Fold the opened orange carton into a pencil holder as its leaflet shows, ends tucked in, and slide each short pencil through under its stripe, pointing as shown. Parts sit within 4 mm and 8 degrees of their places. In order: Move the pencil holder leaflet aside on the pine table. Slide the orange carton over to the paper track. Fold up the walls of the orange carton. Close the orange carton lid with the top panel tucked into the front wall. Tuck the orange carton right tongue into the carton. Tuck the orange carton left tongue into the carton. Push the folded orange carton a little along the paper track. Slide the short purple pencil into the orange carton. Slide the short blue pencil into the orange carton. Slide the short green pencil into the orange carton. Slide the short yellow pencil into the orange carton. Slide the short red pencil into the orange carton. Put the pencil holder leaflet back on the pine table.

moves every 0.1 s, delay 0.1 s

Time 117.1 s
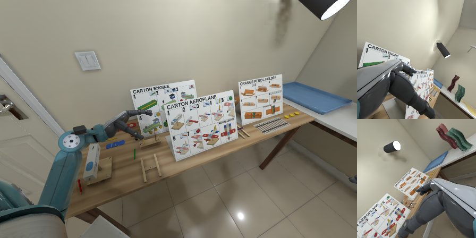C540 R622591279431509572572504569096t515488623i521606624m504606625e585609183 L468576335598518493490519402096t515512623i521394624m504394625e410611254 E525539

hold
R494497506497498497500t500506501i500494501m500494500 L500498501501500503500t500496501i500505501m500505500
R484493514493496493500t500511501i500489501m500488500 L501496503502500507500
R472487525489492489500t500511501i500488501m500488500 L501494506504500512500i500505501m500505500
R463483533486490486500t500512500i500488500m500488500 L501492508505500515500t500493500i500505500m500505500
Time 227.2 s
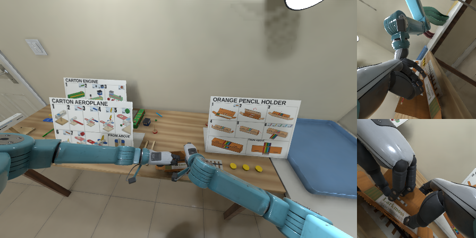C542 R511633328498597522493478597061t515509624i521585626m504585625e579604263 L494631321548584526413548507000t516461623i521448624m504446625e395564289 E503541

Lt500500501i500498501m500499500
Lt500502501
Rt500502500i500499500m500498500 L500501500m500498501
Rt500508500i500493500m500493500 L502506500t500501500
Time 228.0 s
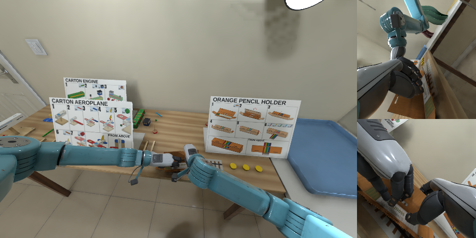C542 R510633327498597522493478597040t515519624i521576626m504575626e579604263 L496636320548584526413548507002t515462624i521445625m504444625e396567289 E503541

Rt500509500i500487500m500488500 L500510500
R500501500t500510500i500494500m500494500 L500507500
Rt500504500i500497499m500499499
Rt501510497i500491497m500495498 Lt501504501
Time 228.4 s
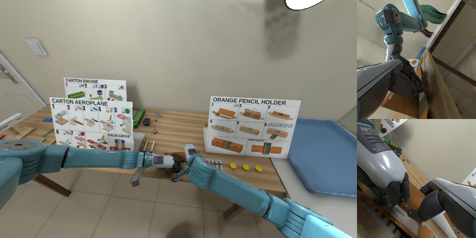C542 R511633327498597522493478597016t515530624i521562626m504561626e579604263 L496639321548583527413548507000t514459623i521445625m504444625e398569289 E503541

Rt502520492i499483494m500490496
Rt503526489i499480493m500488496 Lt501506502
Rt502518492i499487494m500493497 L500503500
Rt501511496i500490496m500497500 Lt502507502
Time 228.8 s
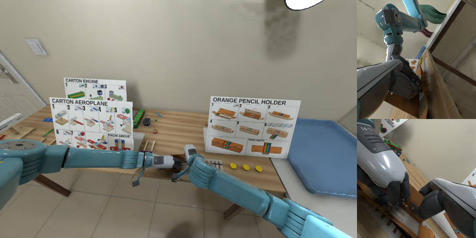C542 R510634327498597522493478597000t516542621i521553623m504554623e579604263 L496639321548583527413548507000t514459623i521445625m504444625e398570289 E503541

Rt500505498i500494498m500499500 Lt502507502
Rt500502500i500496499m500500501 Lt502508502
Rt500499501i499498500m500501501 Lt502508503
R500500504t500497501i500499500m500502501 Lt502509503
R500500509i500498500m500500501
R499501511t499498501i500499500 Lt503509502
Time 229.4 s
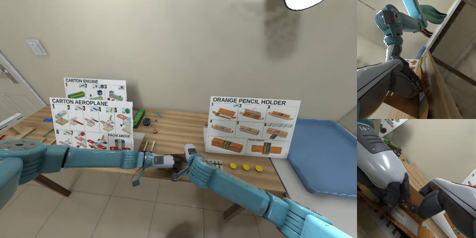C542 R510633328498597522493478597000t516539623i521553624m504555624e579604263 L496638321548583527413548507000t514460624i521445625m504444625e398570289 E503541

R499501511t499498501 Lt503510502
R499501510t500498501i500501500
R499503510 Lt503511502
R499504509t500499500
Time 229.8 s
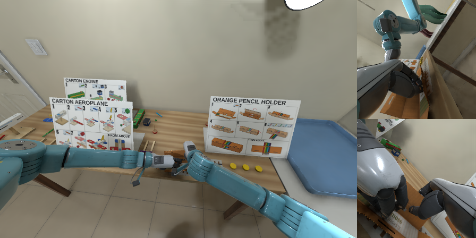C542 R510634333498598522493478597003t515536624i521553624m504554625e578603265 L496638321549583527413548507001t515460624i521445625m504444625e398569289 E503541

R500506509i500500501 Lt503511503
R500506508
R500507506 Lt503511503
R500507505t500501500
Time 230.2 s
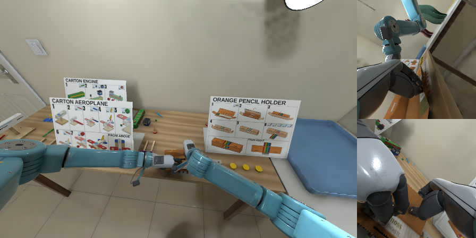C542 R510636336498598522493478597006t515533624i521554626m504554625e577603266 L497638321549583527413549507001t515461624i521445625m504444625e398570289 E503541

R500506504m500501500
R500504502 Lt503512503
hold
hold
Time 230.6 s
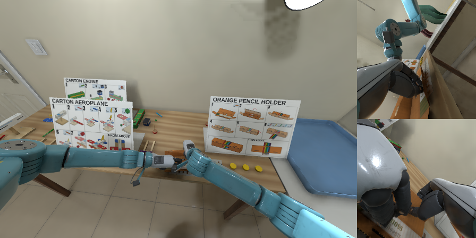C542 R510638337498598522493478597006t515533624i521554626m504555625e576603266 L497638321549583527413549507002t515461624i521445625m504444625e398569289 E503541

hold
R500500500500501500500t500502499i500499499m500499500 L498506499502501501500t503512502
R501499499500502500500t500506498i500496498m500498499 L498506498505502501500
R501498498t501510498i500494498m500497499 Lt503513502
R500497497501501500500t501509498 L498505499501500501500
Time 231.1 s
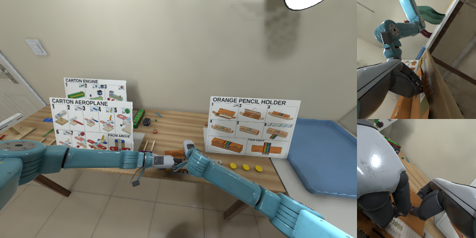C542 R510637337498598522494478597003t516535624i521553625m504554625e576603266 L497638321549582529413548511002t515461624i521445625m504444625e397570289 E503541

R500497495502500500500
R500498493505500500500t500506498i499494498m501497499
R501500493511500500500
R501502492516500501500i499493497 Lt504513503
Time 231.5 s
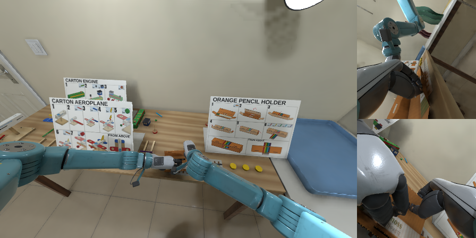C542 R510636335499597526495474597000t516540623i521552625m504553624e577604264 L497638320549582530413548511002t515462624i521445625m504444625e397570288 E503541

R500504491518500501500e508507481
R500504491518500501500e507507482
R500505492517500501500e505507482
R500507492516500501500e503508483
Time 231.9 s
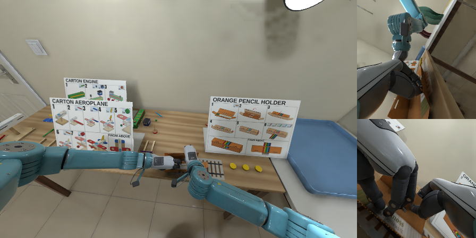C542 R510636333498588548496452587000t516541622i521553625m505553625e579607257 L497638321549582530413548511003t516462624i521445625m504444625e397570288 E503541

R500507492514500501500
R500507492512499501500 Lt502512503
R499506494508499500500t500502500i499491497m500495498
R499506496504499500500
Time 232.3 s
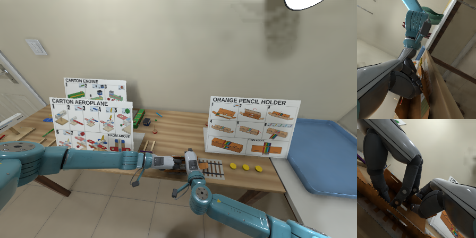C542 R511636331496575565497434575000t516542622i521554625m505554625e580610251 L497638320549582530413548511003t516462624i521445625m504444625e397570288 E503541

R499502498499500500500
R499499500495500500500
R499494501491500499500 Lt501512502
R499491501489500499500
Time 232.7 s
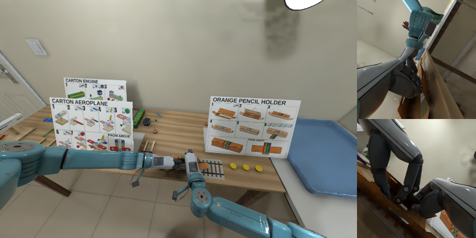C542 R511636331496575566496434575000t515542623i520554626m505554625e580610251 L496638320549582530413548511002t516462624i521445625m504444625e397570288 E503541

R500489501489500499500 Lt501511502
R500489500490500500500
R500490499492500500500t501506498i500492497m500497499
R500491498494500500500
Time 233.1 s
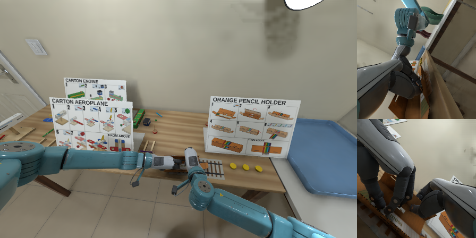C542 R510633330497584554496445584000t515539624i520551625m505551624e580609254 L496638320549582530413548511002t516462624i521445625m504444625e397570288 E503541

R500493497496500499500
R500494497t501509497i500495498m500499499
L499506500
Lt502511503
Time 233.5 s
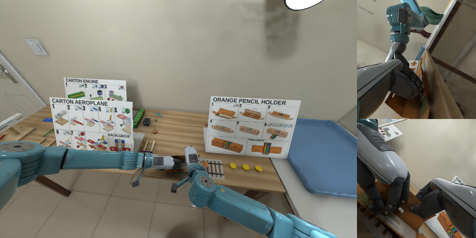C542 R510630328498587549495451587000t516538624i521550625m505550624e580608255 L496638320549582530413548511002t515462624i521445625m504444625e397570288 E503541

R501499500
hold
hold
hold
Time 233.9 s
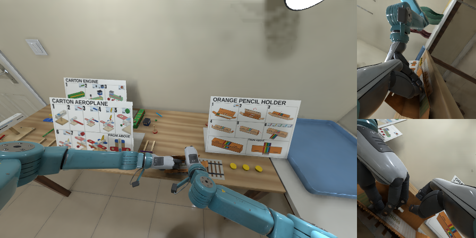C542 R511630328498587549495451587000t516538624i521550625m505551624e580608255 L497638320549582530413548511002t515461624i521445625m504444625e397570288 E503541

hold
R500499500499500500500m500499500 Lt503511502
R500499500498500500500t500504499i499498499
R500499500496500500500t500499500i500501500m500500499
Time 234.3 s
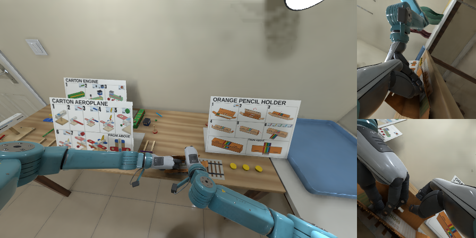C542 R511630328498587549495451587000t516538624i521550625m505551624e580608255 L496638320549582530413548511002t515461624i521445625m504444625e397570288 E503541

R500499503492500500500m500501500e499495510
R500498507489500500500t500498500i500502500m500502500
R499499510487500499500t500498500i500502500m500503500 Lt503511503
R499500511488500499500t500497500i500503500m500504500
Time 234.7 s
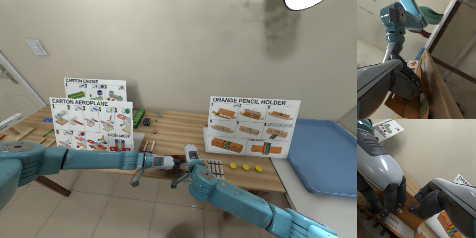C542 R511630329498592540495460592001t516536624i521552625m504552624e580607258 L496638320549582530413548511002t515462624i521445625m504444625e397570288 E503541

R499501511489500499500t500497500i500507500m500506500 Lt504510503
R499501510490500500500t500499500i500507500m500506501
R500501507493500500500t499500500
R500501504496500500500t499500500i500503501m500503501
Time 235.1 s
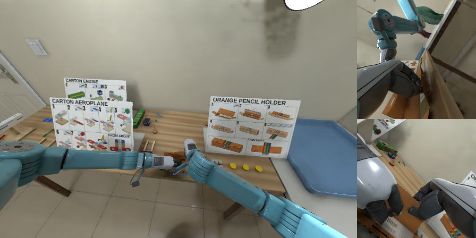C542 R510630333499597525495475597009t516533624i521557625m504558624e576604264 L497638320549582530413548511002t515461625i521445625m504444625e397570288 E503541

R500501502498500500500 Lt504511502
hold
hold
hold
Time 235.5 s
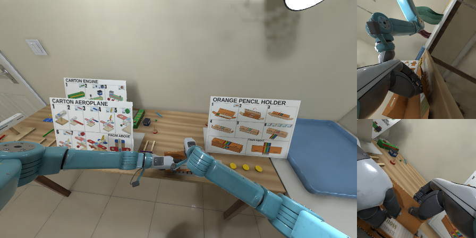C542 R510630334499598521495479598012t515533624i521561626m504561625e575604265 L496638320549582530413548511002t515461624i521445625m504444625e397570288 E503541

R500497499498500500500t500502500i500496500m500497500
R500494498496500500500t500504500i500494500m500495500
R500495500495500500500t500504500i500494500
R500499501495500499500t500504500i500493499m500495500
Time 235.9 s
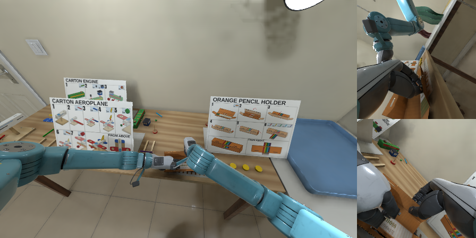C542 R510628333499598518495482598006t515535624i521557626m504557625e575603266 L496638321549582530413548511002t515461624i521445625m504444625e397570288 E503541

R500502501494500499500t500504500m500495500
R500504501495500500500t500504500m500495500
R500507500503500500500t500500499i500499500m500500499
R500509499513500501500t500504499i499496499m500500499
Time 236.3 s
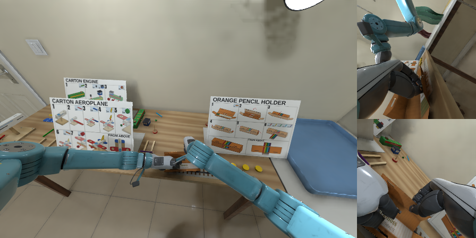C542 R510629333499599511495489599000t515539625i522552625m504552626e574602268 L497638321549582530413548511002t515461624i521445625m504444625e397570288 E503541

R501510496520500501500t501508497i499493497m500498498e514510479
R501511495523500501500t501510497i499492497e514510476
R501512494522500501500e511510476 Lt504510502
R501512494519500501500t501509497i499492497m500497499
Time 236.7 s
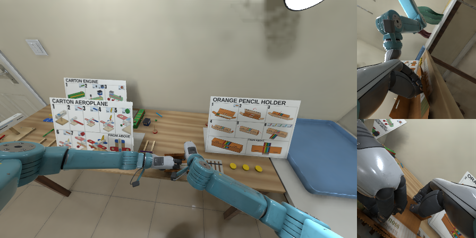C542 R510633333498592538495462592000t515540624i521552625m504553625e578606261 L497638321549582530413548511002t515461624i521445625m504444625e397570288 E503541

R501511494517500501500
R500511494516500501500
R500510494515500501500
R501509494513499501500
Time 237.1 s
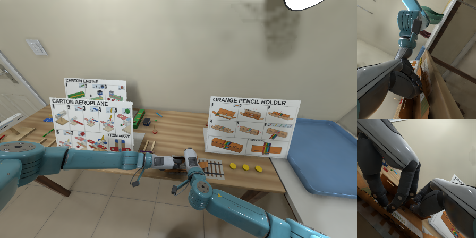C542 R510636331497581559496441580000t515540624i521552625m504552625e579610252 L497638321549582530413548511002t515461624i521445625m504444625e397570288 E503541

R501507495510499500500
R500505497507500500500
R500503498505500500500
R500501499
